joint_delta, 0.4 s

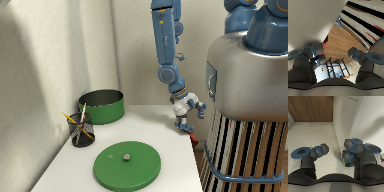R joints -13 51 -24 134 -28 -20 -66, 379 -150 136, 26 17 -95, -2 98 17, 30, tips 0 -27 108, 15 26 110, -16 26 110. L joints -8 73 -19 115 -9 21 49, 263 161 30, -44 4 -90, -72 -61 33, 49, tips 0 37 108, 15 -35 110, -16 -35 110. Torso joints 328. Camera 386 840 424, 9 -92 -39, -100 -8 -4

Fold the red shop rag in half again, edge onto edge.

R500500500500500501500501t500501500i500500500m500499500 L450516490502423479428502t500500500i502497501m500500500
